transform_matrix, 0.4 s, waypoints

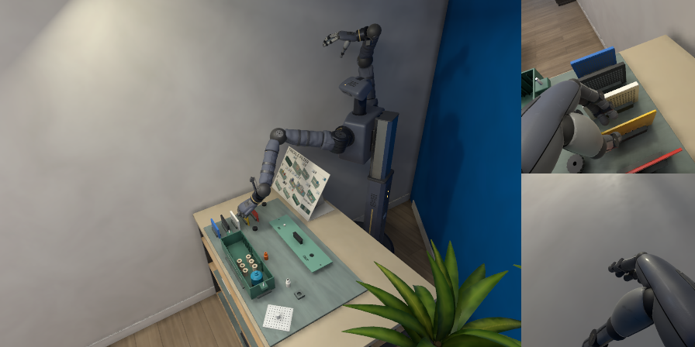R 222 8 826, 68 7 -73, 59 54 60, 96, tips 15 -12 123, 21 106 124, 4 106 125, -13 107 122, -28 104 102. L 387 704 91, 35 -25 -90, -44 -89 8, 17, tips 15 -31 125, 24 -63 125, 6 -62 125, -10 -40 66, -21 -39 60. Base. Camera -627 1666 1219, 56 -63 -53, -78 -62 -10
right matrix: -0.437 0.588 0.681 0.222 0.839 0.538 0.073 0.008 -0.324 0.603 -0.729 0.826; gripper: 0.096; thumb: 0.015 -0.012 0.123; index: 0.021 0.106 0.124; middle: 0.004 0.106 0.125; ring: -0.013 0.107 0.122; little: -0.028 0.104 0.102
left matrix: 0.827 -0.443 0.346 0.387 -0.373 -0.893 -0.251 0.704 0.420 0.079 -0.904 0.091; gripper: 0.017; thumb: 0.015 -0.031 0.125; index: 0.024 -0.063 0.125; middle: 0.006 -0.062 0.125; ring: -0.010 -0.040 0.066; little: -0.021 -0.039 0.060
base: 0.000 0.000 0.000

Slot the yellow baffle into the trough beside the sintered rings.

right matrix: -0.436 0.594 0.676 0.222 0.839 0.540 0.067 0.008 -0.325 0.596 -0.734 0.826
left matrix: 0.833 -0.439 0.336 0.387 -0.374 -0.895 -0.242 0.704 0.407 0.075 -0.910 0.072; gripper: 0.016; index: 0.024 -0.063 0.126; little: -0.021 -0.039 0.059
base: 0.000 0.000 -0.001
